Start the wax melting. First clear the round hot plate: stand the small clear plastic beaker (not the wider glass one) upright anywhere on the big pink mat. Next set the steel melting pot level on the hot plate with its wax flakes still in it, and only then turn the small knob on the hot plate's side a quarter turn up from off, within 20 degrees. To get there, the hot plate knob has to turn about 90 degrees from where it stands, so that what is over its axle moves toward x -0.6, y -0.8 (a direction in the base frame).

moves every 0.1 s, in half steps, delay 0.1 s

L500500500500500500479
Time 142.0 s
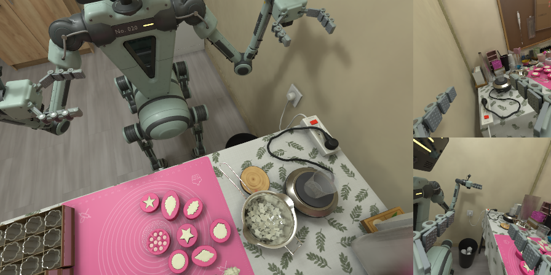C559 R419592341597507523523504403116e343661366 L569584380526507404404511475116e540663450

L498502494502500500500
L499504484504500502500
L497510466510498505500
L496516446516498507500
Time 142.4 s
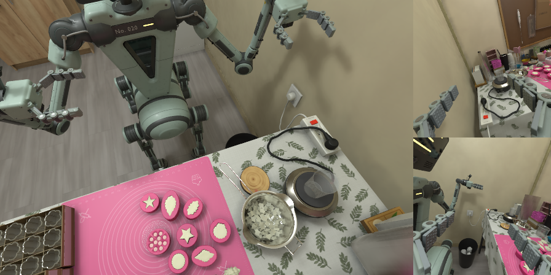C559 R419591341597507523523504403116e343661366 L569585377526510404404511475103e541662450

L494520425519498509500
L491524409523498512500
L489526399527498512500
L490528397529496512500e562418473
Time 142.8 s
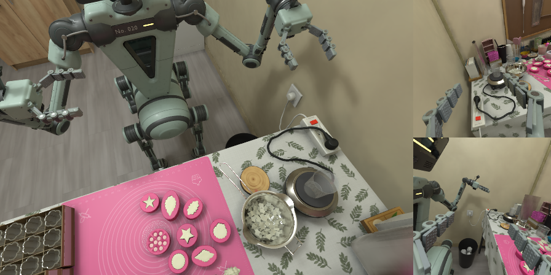C559 R419591341597507523523504403116e343661366 L568590360526527407404507475095e550653450

L490530397527496512500e553416456
L492530397527498512500e541422437
L493530399527498514500e523438413
L492528397527496514500e504454392
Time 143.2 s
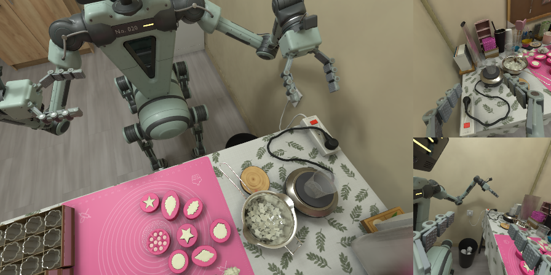C559 R419591341597507523523504403116e343661366 L566596337525550417404504473095e562635441

L490532397525498512500e488468387
L491536399521498510500e478478396
L498540414516498507500e474488420
L501542430510500505500
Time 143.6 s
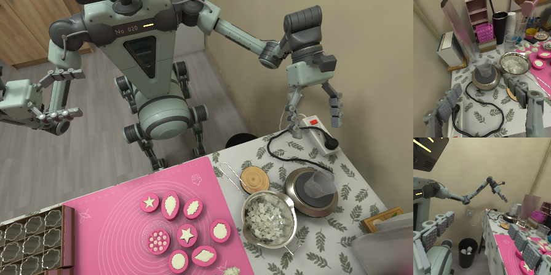C559 R419591340597507523523504403116e343661366 L564604315522567429404501471095e561627417

L504536452506500502500
L504524470
L503512486
hold
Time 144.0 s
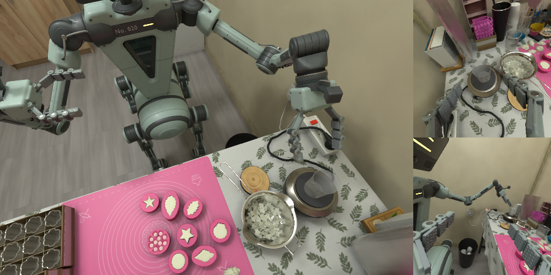C559 R419592340597507523523504403116e343661366 L565611306521570432404501471095e557626409

L500502498
hold
hold
L500506494
L503514486
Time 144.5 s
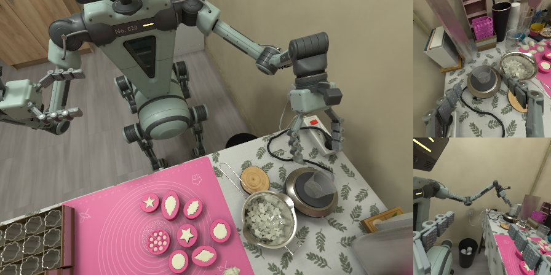C559 R419592341597507523523504403116e343661366 L565611305521570432404501471095e557627409

L508528473
L513540459
L513544459
L511536467
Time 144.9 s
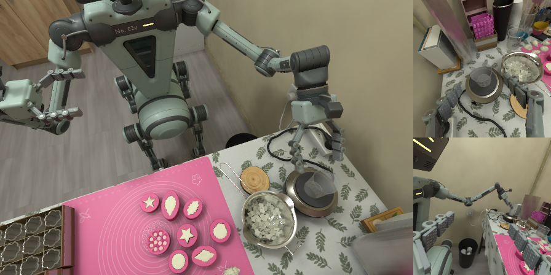C559 R419591341597507523523504403116e343661366 L567617299521570432404500471095e555628407

L508526475
L507518481
L505514486
L503510488
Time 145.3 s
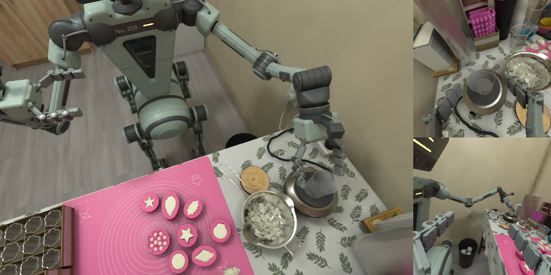C559 R419591341597507523523504403116e343661366 L569624293521570432404500471095e553629405

L501508492
hold
hold
L500498500500500500460
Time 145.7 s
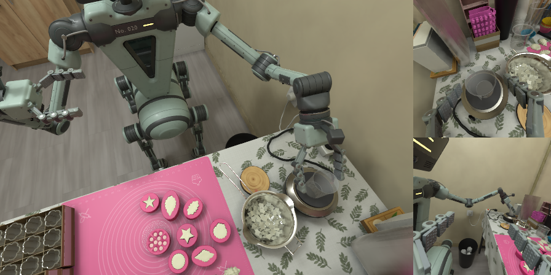C559 R419591341597507523523504403116e343661366 L569625291521570432404500471095e553630404

L502500500500500500460
L500500500500500500460
hold
hold
L500500500500500500460
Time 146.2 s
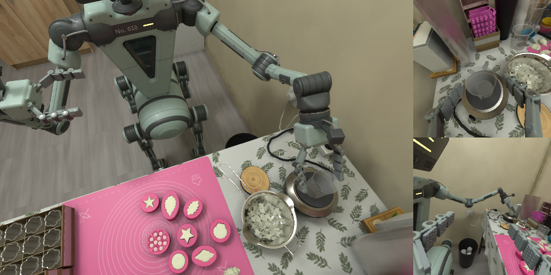C559 R419591341597507523523504403116e343661366 L569625291521570432404500471086e553629404

hold
hold
hold
hold
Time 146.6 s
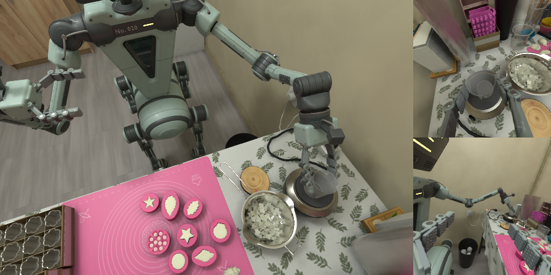C559 R419591341597507523523504403116e343661366 L569625291521570432404500471055e553629404

hold
L500500500500500500494
hold
hold
hold
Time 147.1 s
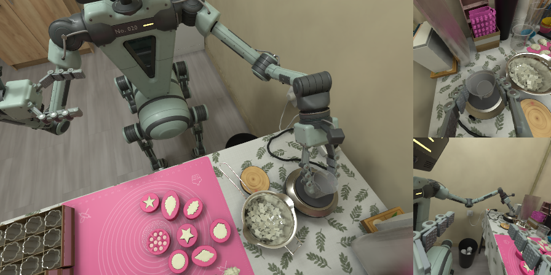C559 R419591341597507523523504403116e343661366 L569625291521570432404501471055e553629404

hold
L500494502
L500486504
L497474508
L497468512
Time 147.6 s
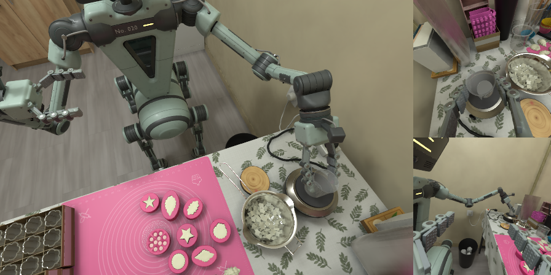C559 R419592341597507523523504403116e343661366 L569623292521570432404501471054e553629404

L497472510
L498482506
L498492502
L500496500
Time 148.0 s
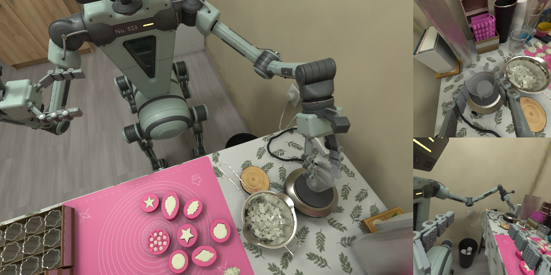C559 R419591341597507523523504403116e343661366 L569618294521570432404500471054e554626404

hold
hold
L490498501
L476496504500502500500
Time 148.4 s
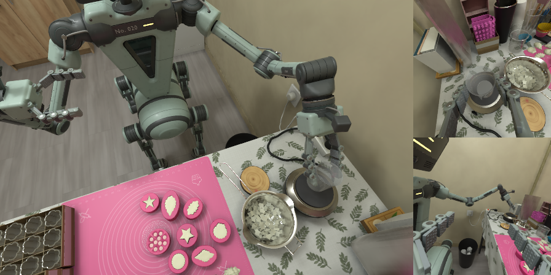C559 R419591341597507523523504403116e343661366 L569617294521570432404500471054e554626404

L453492507500506500500e492512495
L433490509500508502500
L415490512500508502500
L401490515502510500500
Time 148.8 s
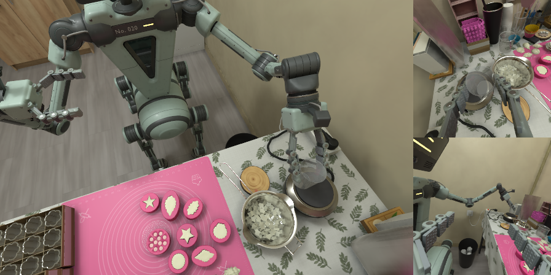C559 R419592340597507523523504403116e343661366 L557615296518569430403500475054e553628403

L393494516502512500500
L389498516500512500500
L389502516500512500500e476516478
L389504514502512502500e474512474
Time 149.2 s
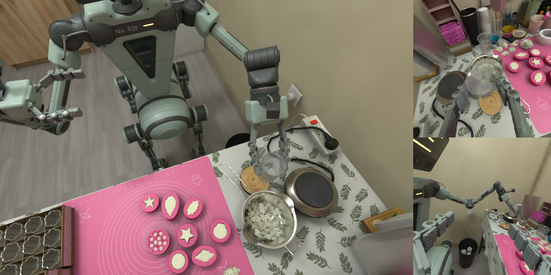C559 R419591341597507523523504403116e343661366 L533614299513569429402501483054e550630400

L391504516502512502500e488494479
L391504516502512500500e490490479
L391508516500512500500e488488477
L391514514500512502500e488488477
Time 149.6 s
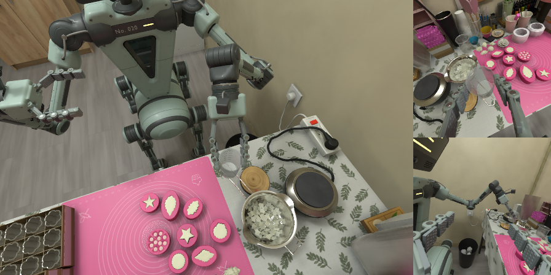C559 R419591341597507523523504403116e343661366 L509615303507570428400500491054e546631395

L399532514500512502500
L409550513502512500500
L429570511502508500500
L449580508500506502500
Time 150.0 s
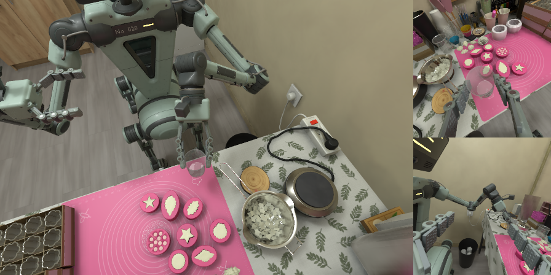C559 R419591341597507523523504403116e343661366 L487624306501570428400501499054e541632391

L472574504
L488560501
L496544502
L500532502
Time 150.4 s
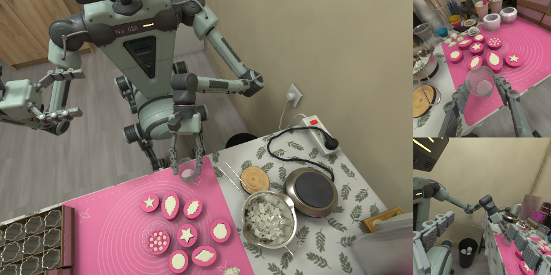C559 R419591340597507523523504403116e343661366 L482639307499570428400500501054e539641395

L500522500
L500516500
L500510500
hold
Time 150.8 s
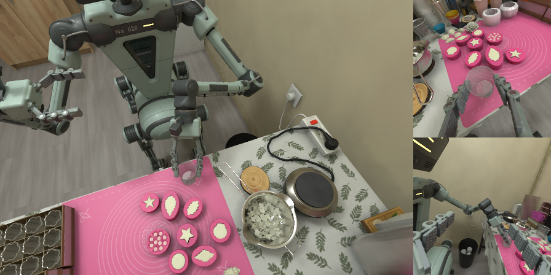C559 R419591341597507523523504403116e343661366 L482643307499569428400500501054e539643397

hold
L500502500502500500524
hold
hold
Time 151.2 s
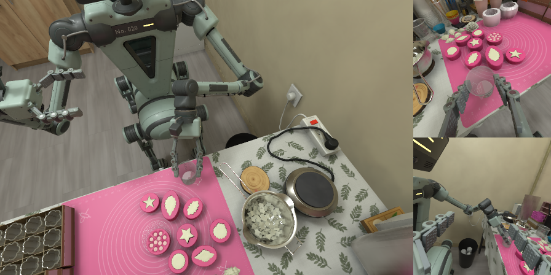C559 R419592341597507523523504403116e343661366 L482643307499570428400500501054e539643397

L502502500500500500500
L502502500
hold
hold
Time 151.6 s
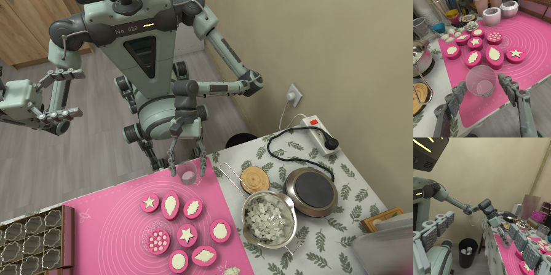C559 R419591341597507523523504403116e343661366 L482644307499570428400500501079e540643398

hold
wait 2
R510504497500502502460 L500490502
R521506492502506504460 L500476502
R535510487503512508460 L500456504
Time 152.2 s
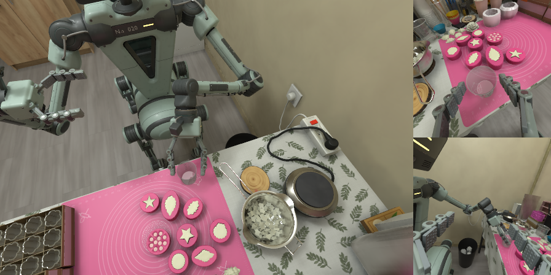C559 R421592340597508522522504402116e343661366 L482642307499570428400500501078e540643397

R548516481503516512500 L502438506
R564522475503522514460 L513420511502502500500
R579526468505526516463 L531416514
R585528464505528518500e507474464 L563444515504506502500
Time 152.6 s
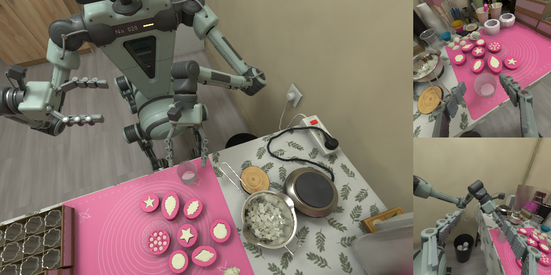C559 R433596335598517509508509401087e342658363 L484627309498570429400500502078e540637393

R587528464506530521500e517470455 L591478515506510502500
R589528465506530521500e530468448 L605498514506510502500e553500570
R587528464504530520500e544468443 L607504514506510504500e547500572
R587530464504530520500e560470442 L607508514506510504500e543496569
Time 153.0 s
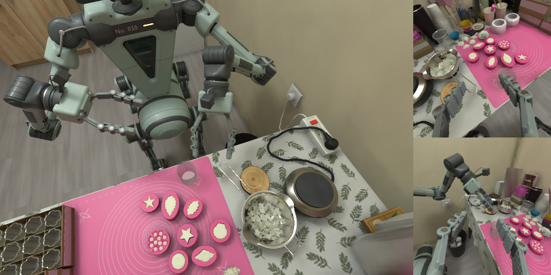C559 R452602327594532490485513402070e345651353 L504622312492573432400497509078e550632402

R587528464507530519500e576472444 L607506514506510502500e537492563
R587528464507530519500e588476448 L605504514506510502500
R587528464504530520500 L605506514506510502500
R589528465504530520500 L607506514506508502500
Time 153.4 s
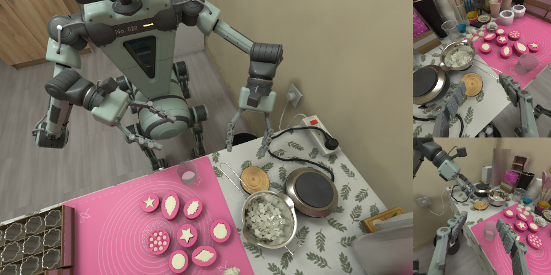C559 R471609319584547472462513408070e362645341 L527623315484575436402494517078e558631416

R587528466506530521500 L605506514506508502500
R587528466506530521500 L605506514506510502500
R589528467504528520500 L607506514506510502500
R589530465504528520500 L605510512506510502500
